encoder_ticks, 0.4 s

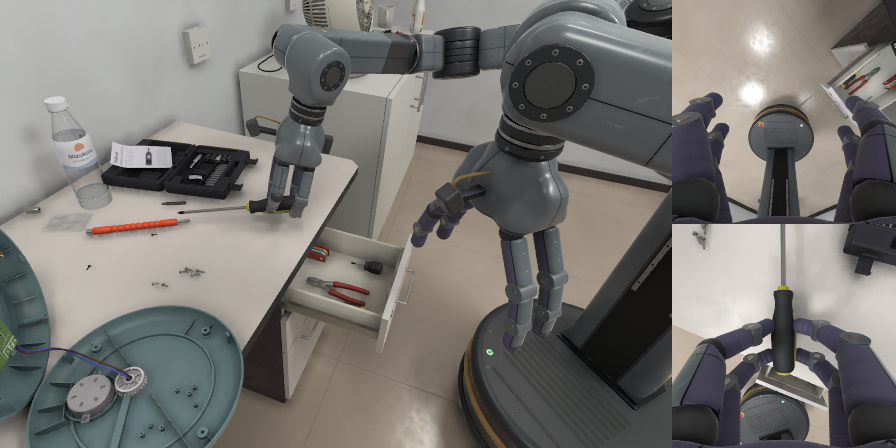R joints 59 53 -50 76 -119 88 -57, 737 -379 352, 23 -8 -97, -33 -95 0, 22, tips 22 -20 175, 22 21 175, -22 21 175, -22 -22 175. L joints 92 25 -85 80 -89 96 -35, 613 -11 455, 0 0 -100, 0 -100 0, 151, tips 22 88 176, 22 -88 176, -22 -88 176, -22 88 176. Torso joints 510. Camera 925 209 798, -36 -69 -63, -90 42 5
2723,2653,1483,2913,695,3047,1401,22,22,-20,175,22,21,175,-22,21,175,-22,-22,175,3092,2336,1086,2962,1030,3145,1652,151,22,88,176,22,-88,176,-22,-88,176,-22,88,176,510

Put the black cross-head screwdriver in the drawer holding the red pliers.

2655,2762,1523,3143,736,3117,1624,7,22,9,160,22,-22,150,-22,-22,150,-22,21,151,3092,2336,1086,2963,1030,3145,1652,151,22,88,176,22,-88,176,-22,-88,176,-22,88,176,510
